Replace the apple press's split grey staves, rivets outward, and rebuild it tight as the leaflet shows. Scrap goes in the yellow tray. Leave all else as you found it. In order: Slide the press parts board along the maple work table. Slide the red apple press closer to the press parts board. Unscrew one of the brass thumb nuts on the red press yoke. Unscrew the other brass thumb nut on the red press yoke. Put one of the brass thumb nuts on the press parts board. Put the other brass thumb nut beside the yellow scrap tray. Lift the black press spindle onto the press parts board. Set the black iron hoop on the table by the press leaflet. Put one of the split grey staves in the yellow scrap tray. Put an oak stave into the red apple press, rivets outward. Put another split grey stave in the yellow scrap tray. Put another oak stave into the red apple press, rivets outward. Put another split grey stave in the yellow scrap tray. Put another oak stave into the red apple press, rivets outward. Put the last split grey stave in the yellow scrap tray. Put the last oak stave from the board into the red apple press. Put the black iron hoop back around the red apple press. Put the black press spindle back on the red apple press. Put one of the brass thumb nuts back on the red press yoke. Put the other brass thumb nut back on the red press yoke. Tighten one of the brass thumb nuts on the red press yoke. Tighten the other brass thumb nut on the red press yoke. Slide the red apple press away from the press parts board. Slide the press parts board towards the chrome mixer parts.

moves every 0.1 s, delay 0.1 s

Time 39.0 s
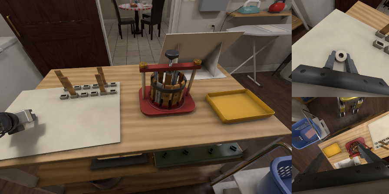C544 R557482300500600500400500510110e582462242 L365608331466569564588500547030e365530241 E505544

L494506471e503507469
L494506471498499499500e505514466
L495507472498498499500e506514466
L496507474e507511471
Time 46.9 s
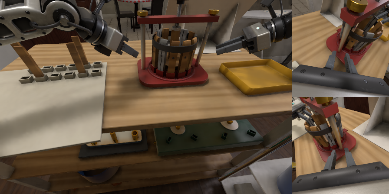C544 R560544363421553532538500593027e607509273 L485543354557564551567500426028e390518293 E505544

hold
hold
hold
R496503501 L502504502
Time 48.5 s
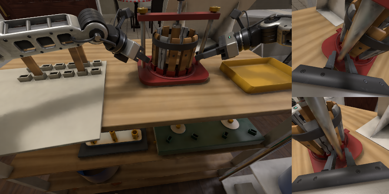C544 R546553368421553532537500593027e601512281 L495554363557564551567500426028e400522301 E505544

hold
L500500500
hold
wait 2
R497499497 L500499498
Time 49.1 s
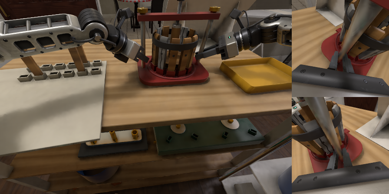C544 R546553368422553532538500593015e601512281 L495554363557564551567500425016e400522301 E505544

R494499494 L499499496
R489498489 L499498491
R485497484e505492492 L497497486
R482497478e505492492 L494497481
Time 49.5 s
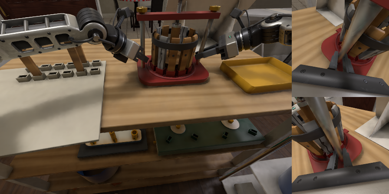C545 R545553367423553534541500591016e602511278 L494554362557564551567500426016e399522299 E505544

R479497473 L492497475
R477497469 L489497472
R475497468 L488497471
R475497467 L487497471499500501500
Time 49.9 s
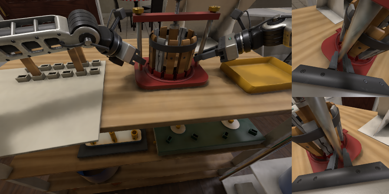C545 R542553362423553536542500591016e604508274 L491553356557564552567500426016e395522297 E505544

R475497466 L487497471
R474497465 L487497471
R474497465 L487497471
R474497465 L487497472
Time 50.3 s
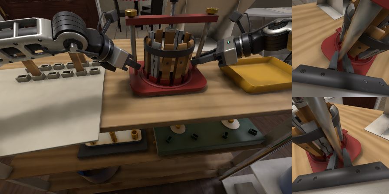C545 R538553355423553536542500591016e607507270 L487554348556564552568500426016e389522292 E505544

R474497465 L487497472
R474497465 L487497472
R474497465 L487497471
R475497466500494500500 L488497473
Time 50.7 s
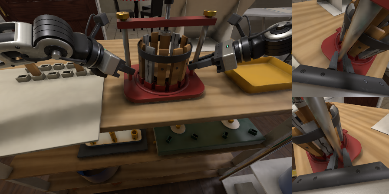C545 R533553347423553536542500591016e609505266 L482554340556565552568500426016e384522287 E505544

R477497468 L490497475e490498487
R479497472 L492497480e492495489
R481497476 L494497483e495496492
L497497487501500500500e497500496
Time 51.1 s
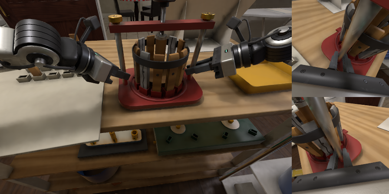C545 R530554341423553535542500591016e610504264 L479554334556565552568500426016e380522282 E505544

hold
hold
hold
R493499493500497500500 L500499496500500500500
R498501499500500500511 L500500499500500500511
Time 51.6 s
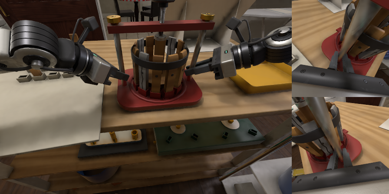C544 R529554341423553535541500591016e611504264 L479554334556565552568500427016e379522281 E505544

R500501500 L500501500
hold
hold
R501499500 L500499499
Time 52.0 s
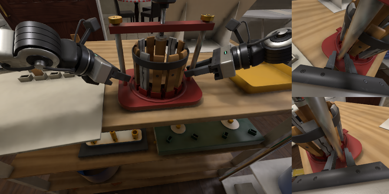C544 R530554341423553535541500591027e611505265 L479554335556565552568500427027e380523283 E505544

R504497498e504503495 L496496497
R509493496e507506491 L493492494
R515489493e510505485 L489487489
R520486491e512507481 L486483486
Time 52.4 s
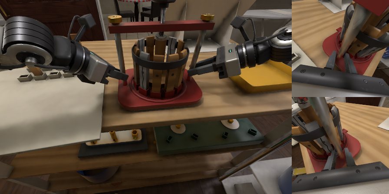C544 R533552340423553535541500591027e613506263 L477552333556565552568500427027e379522281 E505544

R522485490e513509479 L484481485
R522485490 L485482486
R517488492 L488485489
R511492494 L492491492
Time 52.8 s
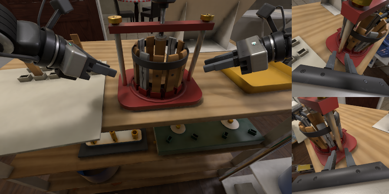C544 R542545336423553535541500591027e618509254 L470544326556565552568500427027e374521272 E505544

R506496498 L496495496
hold
hold
hold
R500499500 L500499500
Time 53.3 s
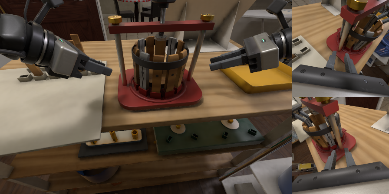C544 R544544335423553535541500591027e619509251 L469542325556565552568500427027e372521269 E505544

R500495500e500494500 L500495500e500493500
R500489500e500487500 L500489500e500487500
R500483500e500482500 L500483500e500482500
R500479500e500479499 L500479500e500479501
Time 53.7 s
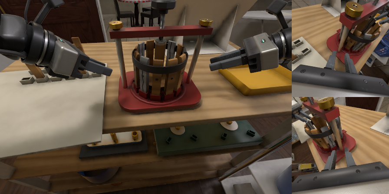C544 R544544335423553535541500591027e619510251 L469542325556565552568500427027e372522269 E505544

R500474500e500477499 L500474500e501477501
R500474500e500477499 L500474500e501477501
R500475500e500478499 L500475500e501478501
R499479500e500480500 L500479500e500479501
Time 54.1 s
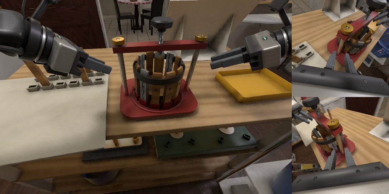C544 R544542335423553535541500591027e619510251 L469540325556565552568500427027e373521269 E505544

R499479500e500479500 L500479500e500479500
R500480500e500479499 L500480500e500479500
R500480500e500480499 L500480500e500480500
R500482500e500481500 L500482500e500481500
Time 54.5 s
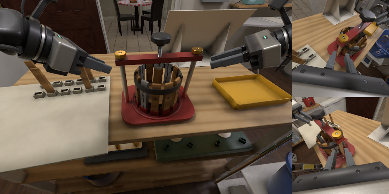C544 R544542335423553535541500591027e619510251 L469540325556565552568500427027e373521269 E505544

R500481500e500481500 L500481500e500481500
R500480500e500481499 L500481500e500481501
R500481500e500481499 L500481500e500481501
R500482500e500481500 L500482500e500481500
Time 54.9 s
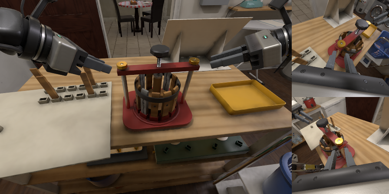C544 R544542335423553535541500591027e619510251 L469540325556565552568500427027e373521269 E505544

R500482500e500481500 L500482500e500481500
R500481500e500481500 L500481500e500481500
R500481500e500481500 L500481500e500481500
R500483500e500482500 L500483500e500481500
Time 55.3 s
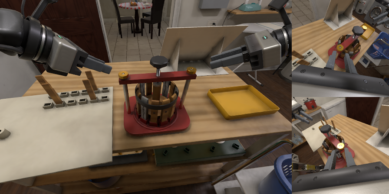C544 R544542335423553535541500591027e619509251 L469540325556565552568500427027e373520269 E505544

R500488500e501484500 L500488500e500483499
Re501491500
R500499500
hold
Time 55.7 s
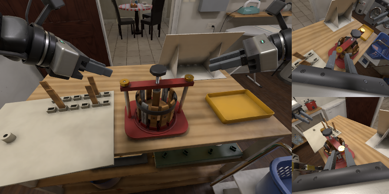C544 R544545335423553535541500591027e619510252 L469543325556565552568500427027e372521269 E505544

hold
hold
R500500502499507498500 L501500502498499503500
R499501504497514496500e500493494 L503501503494499506500
R499501505496520494500 L505502505491499509500
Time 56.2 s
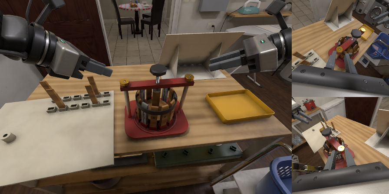C544 R544544335423553536542500591027e619509251 L469543325555565552568500427027e373520270 E505544

R499501506494526493500 L506504506489499512500
R499500506494527493500 L506504506489499512500
R500501504494525494500e475454502 L505503505489499511500
R501501503493523496500e478468505 L505502504490499510500
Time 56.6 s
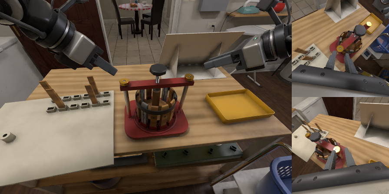C544 R543545338447564556573500569027e613494250 L471544327542581541569500428027e381514282 E505544

R501501503493523497500e477473508 L506502504491499510506
R501501503492526496500e474476513 L506503506489499511500
R499501503490531496500e474482520 L506503506487499514500
R499501504488536497500e474491529 L507503506485498515510
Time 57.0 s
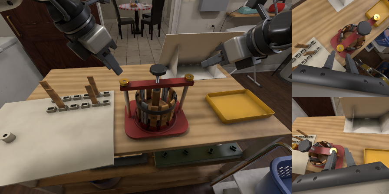C544 R544545339474573563592500538027e603481253 L474545329527592527571500429033e391509292 E505544

R499501503487539499500e475499534 L509504507484498516500
R498502501487540501500e476506537 L508505506486499514500
R497502499486540503500e473505534 L505507504490499510500
R496501498487540505503 L502507502494499506500
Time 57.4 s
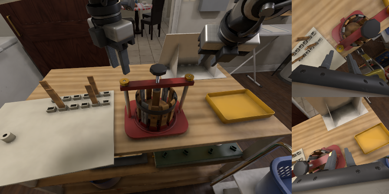C544 R543546340509585552598500482027e592480267 L477547332505600505572500431043e409503302 E505544

R494500498488540507500 L500505501
R493501498489539509505 L500503501500500500503
R492501499490539510500
R491501500492539511504
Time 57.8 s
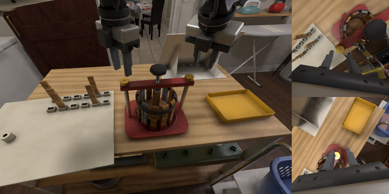C544 R541546339523594524570501429035e580480277 L478549333500600500573500431043e413504304 E505544

R490500500494539512500
R491500501496539513505
R490501502498538513500e498502502
R491503502499533511500
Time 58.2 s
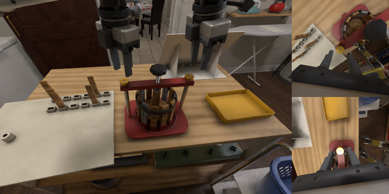C544 R536546339513599503517501402044e575483282 L478549333500600500573500431046e413504304 E505544

R493505502500524508500
R497506501501514505500
R499505501
R499503500
